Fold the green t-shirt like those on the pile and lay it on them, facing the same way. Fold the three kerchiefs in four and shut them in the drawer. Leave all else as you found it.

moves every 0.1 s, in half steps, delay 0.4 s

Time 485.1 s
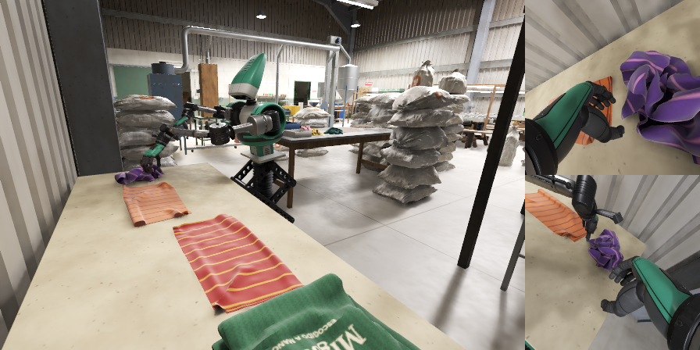C517 R376564655518597481427500432046t515517625i521577625m504577625r488577622l472579610e420530757 L353595581501600500560499580050t515485624i521421625m504420625r488420622l473418609e446545565

hold
R502500501
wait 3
R501500503498500499500 L500506500
R500500504497500497500 L500512500
R502500507494500493500 L499518502
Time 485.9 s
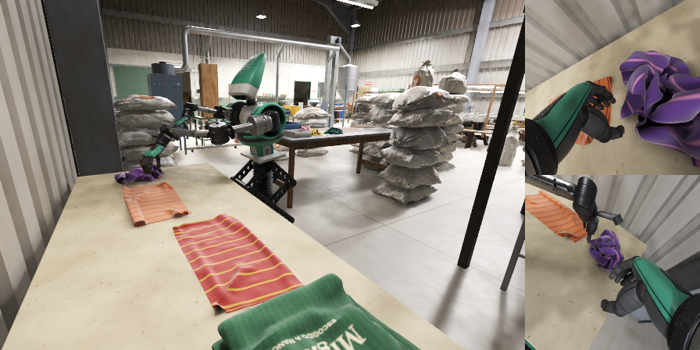C517 R376564655518597481427500432046t515517625i521577625m504577625r488577622l472579610e420530757 L353595581500600500560500580050t515485624i521421625m504420625r488420622l473418609e446544565

R501500509492500493500 L497524501
R501500509492500493500 L497528501
R503502510492500493500 L499530502
R501502509490500492500 L498528499
R501500509492500493500 L498526499
R501498509494500493500 L500522500
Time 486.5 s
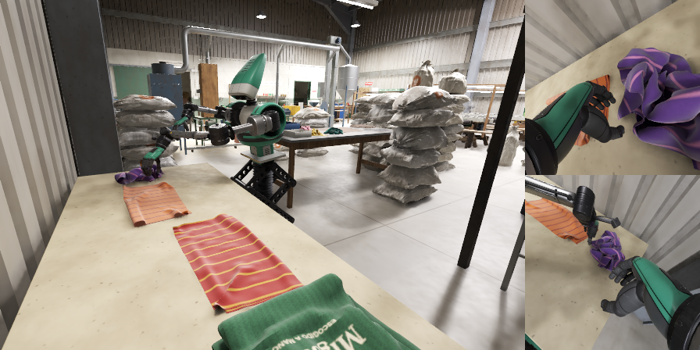C517 R376564656521595477427500432046t515517625i521577625m504577625r488577622l472579610e422531759 L353599581500600500560500580050t515485624i521421625m504420625r488420622l473418609e446546566

R500500504495500496500 L500516500
R501500503497500497500
hold
hold
hold
